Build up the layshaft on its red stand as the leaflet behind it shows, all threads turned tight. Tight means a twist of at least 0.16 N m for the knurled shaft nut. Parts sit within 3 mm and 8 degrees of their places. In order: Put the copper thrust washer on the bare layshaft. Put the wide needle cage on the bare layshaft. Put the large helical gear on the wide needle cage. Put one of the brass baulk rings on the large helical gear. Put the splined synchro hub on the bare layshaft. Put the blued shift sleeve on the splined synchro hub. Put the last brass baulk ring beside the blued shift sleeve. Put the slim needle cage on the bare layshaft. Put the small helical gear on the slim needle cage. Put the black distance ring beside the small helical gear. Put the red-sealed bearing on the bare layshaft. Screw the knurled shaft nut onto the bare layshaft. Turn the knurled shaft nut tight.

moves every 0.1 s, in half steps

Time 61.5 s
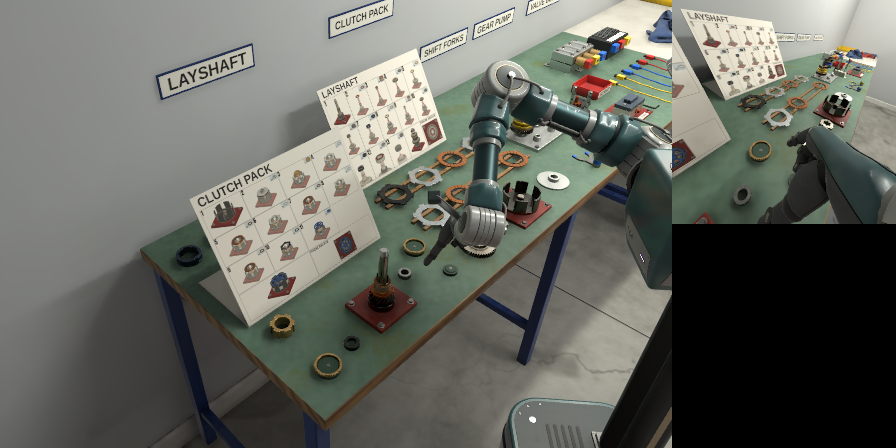C539 R556714496458588521544500590072t515488623i515606623m506544574r490540566l479539559e585635530

R588522566501518498500e522478543
R590520567501518498500e522490549
R590522565501516498500
R585530563501516498500
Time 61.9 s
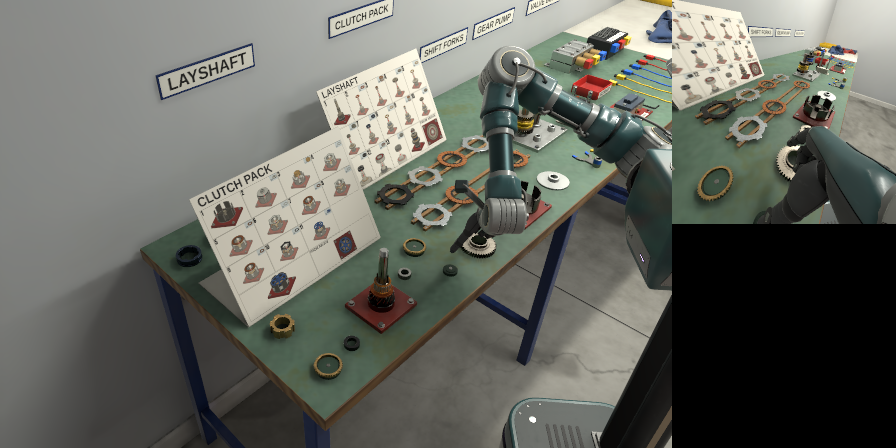C539 R574718511461588525554500584072t515488623i515606623m506544574r490540566l479539559e589632541

R576538556501516498500
R553540538500512500500
R528536518500508500500
R511522504
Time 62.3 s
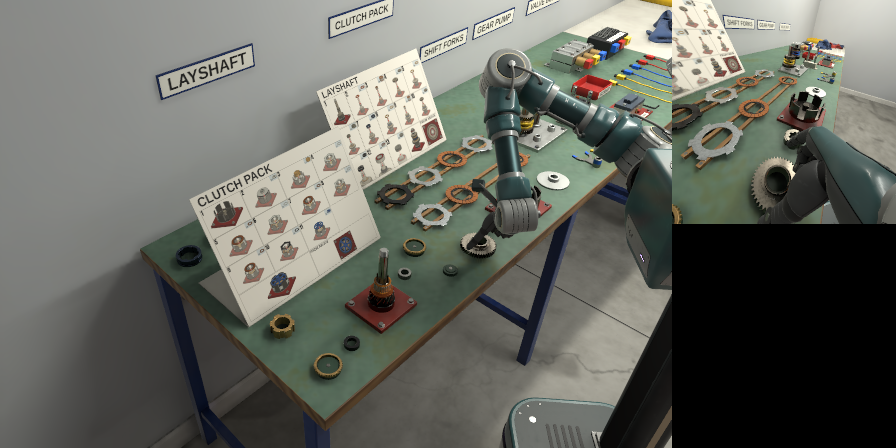C539 R586726520463589528561500579072t515488623i515606623m506544574r490540566l479539559e591637547

R504506499503502499500
hold
hold
hold
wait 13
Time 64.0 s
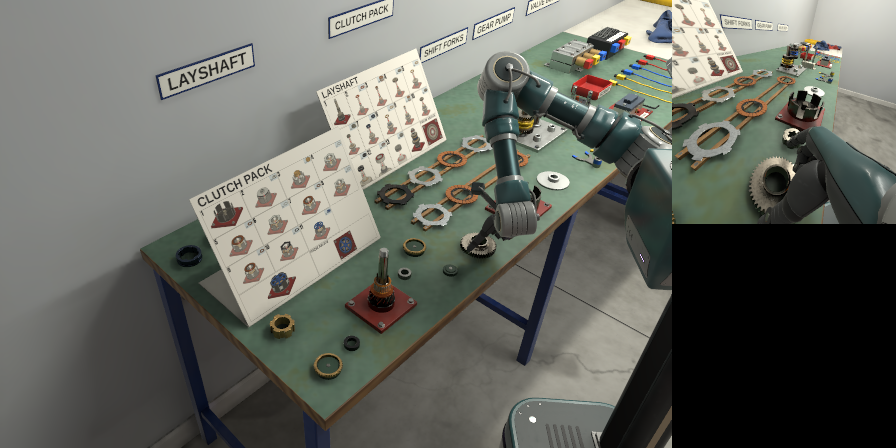C539 R586727520464589530562499579072t515488623i515606623m506544574r490540566l479539559e590638547

R499516497499500502500t500505502i500496502
R495530496
R497532497t500504501
R499524497
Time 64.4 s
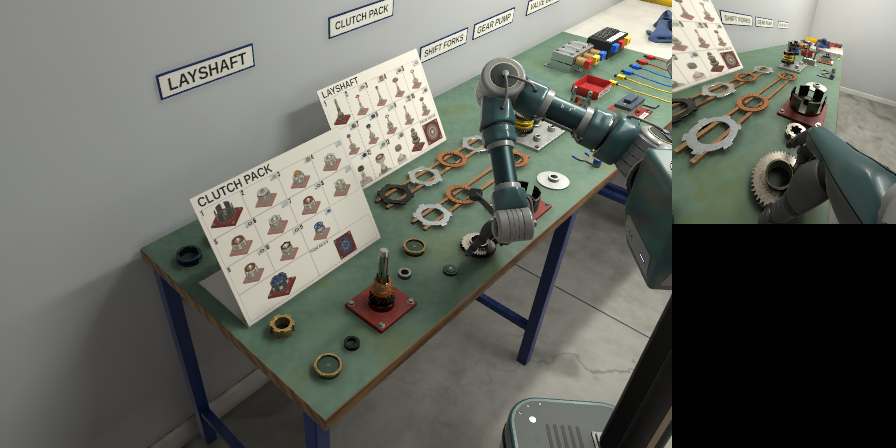C539 R585732520464588529562499579066t515492624i515602625m506544574r490540566l479539559e588642546

R503512499
R503504499
hold
R501500496500502500500
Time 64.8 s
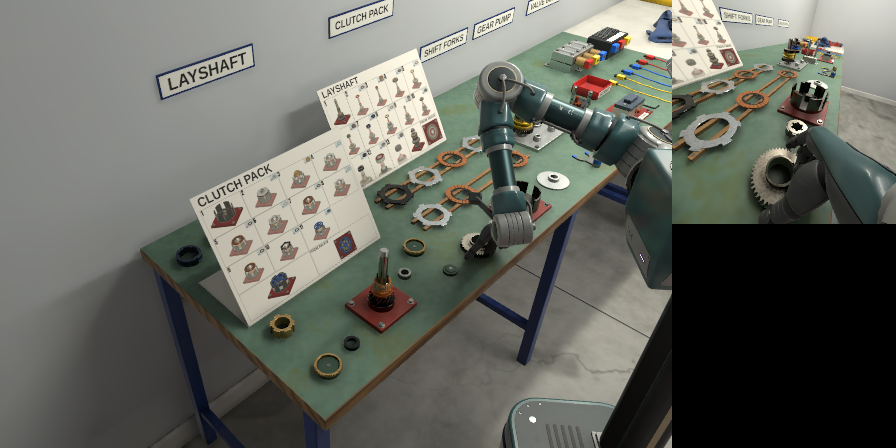C539 R585734520463588529562500579065t515493624i515602625m506544574r490540566l479539559e588643546

hold
R503498499
Rt500504500i500496500
Rt500506500i500494500
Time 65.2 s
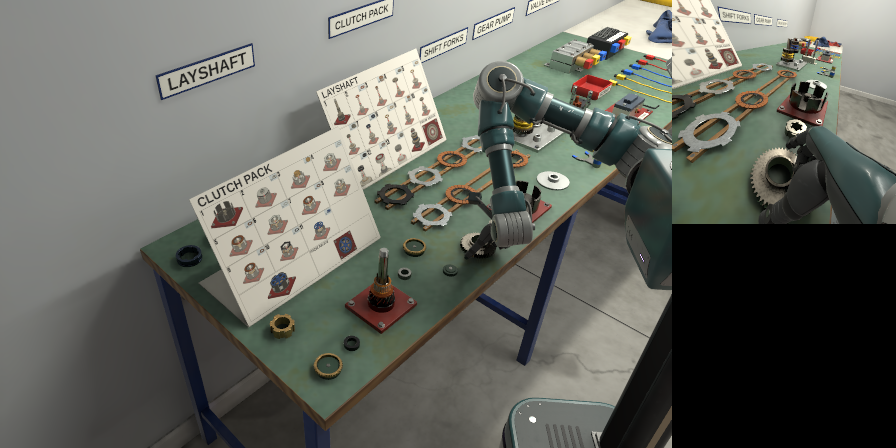C539 R585734520464588529562500578064t515493624i515600625m506544574r490540566l479539559e588643546

Rt500506500i500494500
Rt500501500i500494500
Rt500503500i500498500
Rt500512501i500490501m500500499r500500499
Rt501522501i501481501m500500497r500500497l500500498
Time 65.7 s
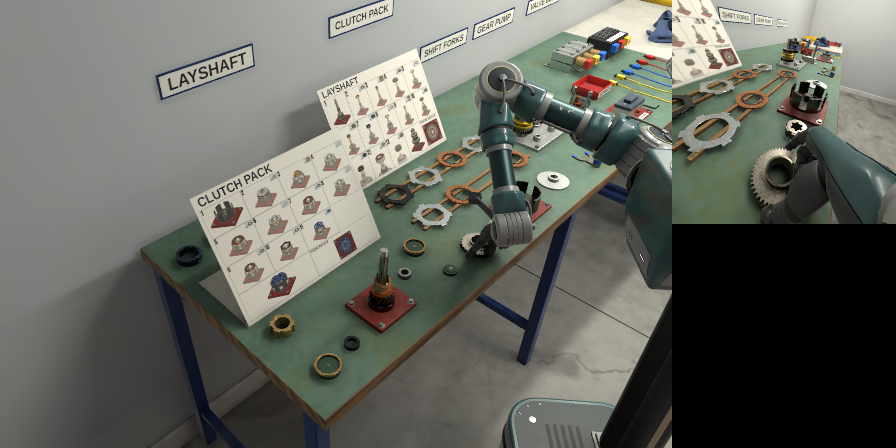C539 R585734520464588529562500578056t515498624i515595625m506544573r490540565l479539559e588643546

Rt501527501i501475501
Rm500500497r500500497l501500497
Rt501527500i502473500m500500497r500500497
Rm500500497r500500497l501501498
Rm500500497r500500497l500500498
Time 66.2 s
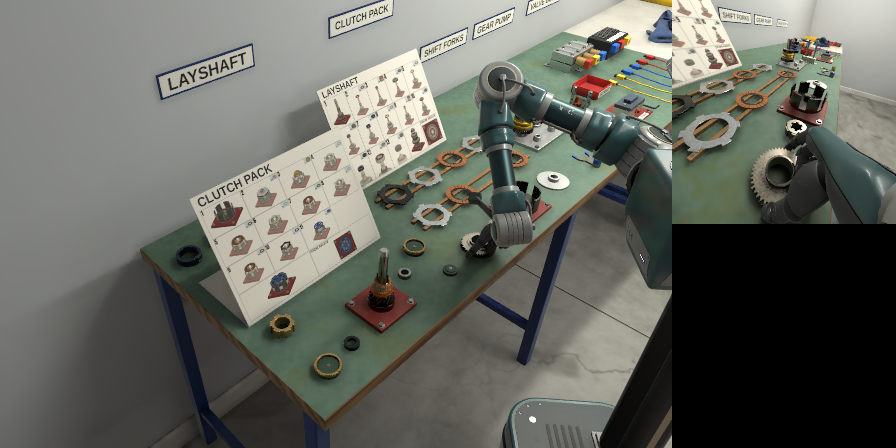C539 R585734520464588529562500578055t515499624i516594626m506544569r490540561l479539556e588643546

hold
R501498498i501474499m500500497r500501497l500500498
R501490498
R501478496500498500500
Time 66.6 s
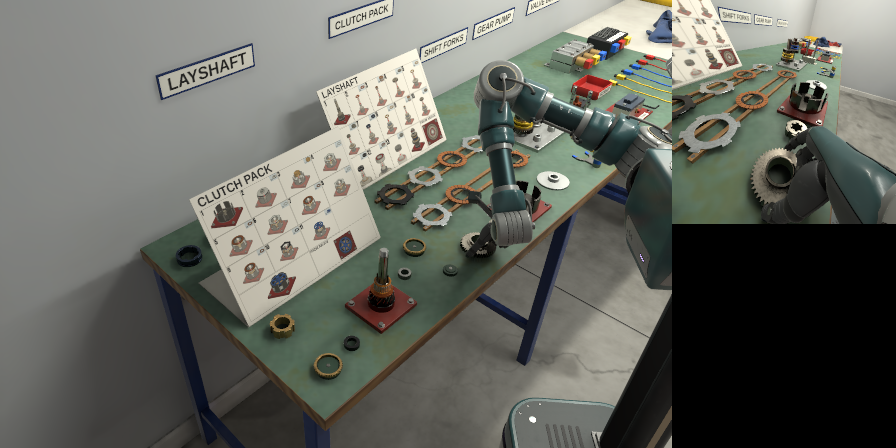C539 R585733520464589529562500578055t515499624i515594625m506544565r490541558l479540553e588643546

R498458493500492500500m500501498r499501498l500501498
R491446489499484502500e516454501
R483440482499474502500
R476444477502464501500m500500499r500502499l500501499
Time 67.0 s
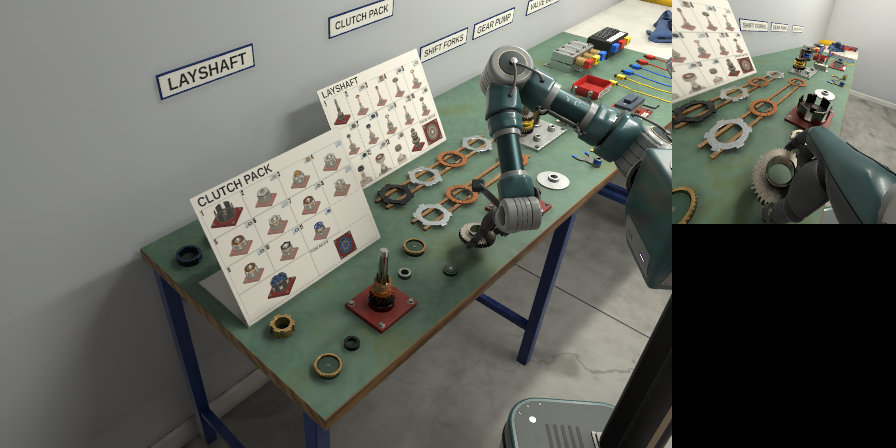C539 R582722517460588523550500587055t514499624i515594625m506545564r490542556l478541551e591635546

R471448474502462501500
R469454473500462500500
R468456470500462500500
R466458470499462502500
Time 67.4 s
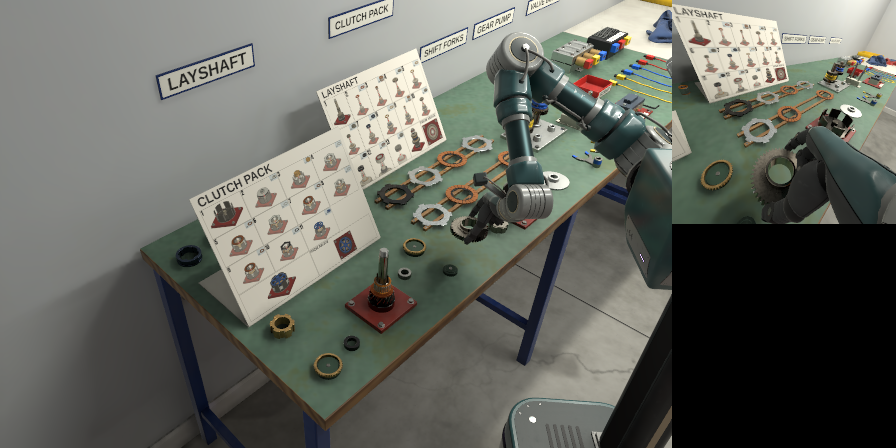C539 R575713511455589511524500597055t514499624i515594625m506545563r490543556l478541551e594627546

R464460469499462502500
R462460469501460503500t503527500
R462460469501460503500
R462462467500462500500e522478509
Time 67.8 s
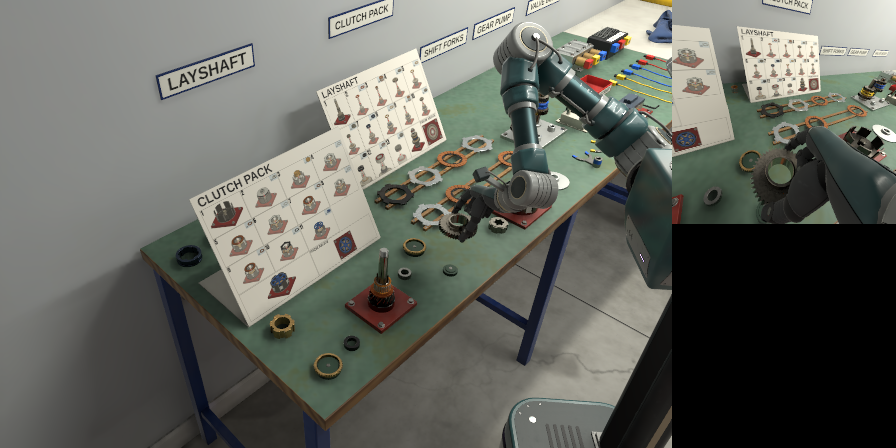C539 R566705504453588498495500600055t515499624i515594625m506545563r490543556l478541551e598622547

R462462467500462500500e522480511
R460462468499462502500e522484516
R460464468499462502500e521490519
R460464468499462502500e520494521
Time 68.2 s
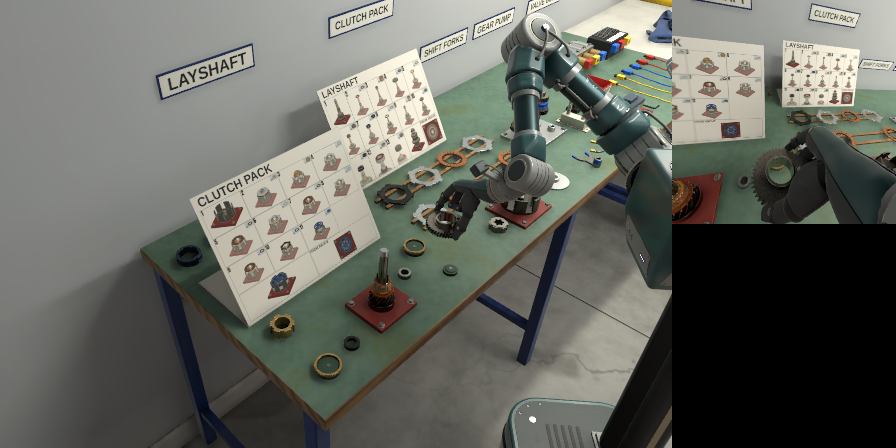C539 R557698497456588485468500595055t515499624i515594625m506545563r490543556l478541551e602619550

R460464468499462502500e518496521
R459464465499462502500e517498520
R459468465500462500500e515502520
R457470465500462500500e511506518
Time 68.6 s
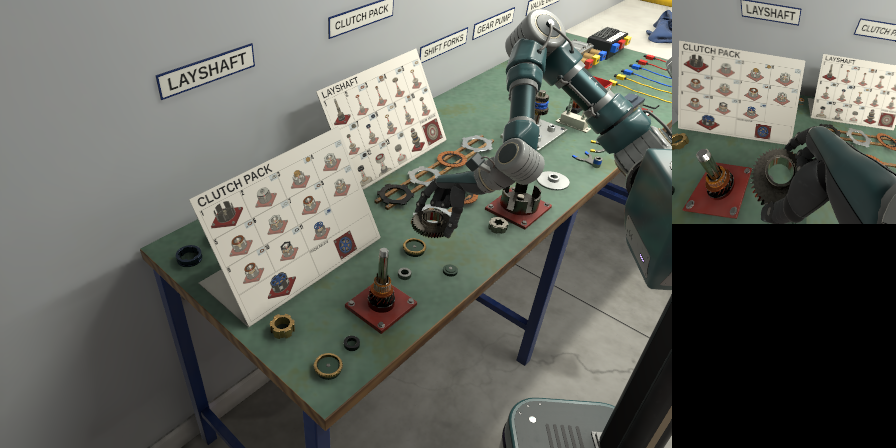C539 R548692490462588473443500582055t515499624i515594625m506545563r490543556l478541551e605618553

R455474464499462502500e505510516
R455478462499460502500e500512513
R454484462499460502500e495514509
R452486461499462502500e492516506
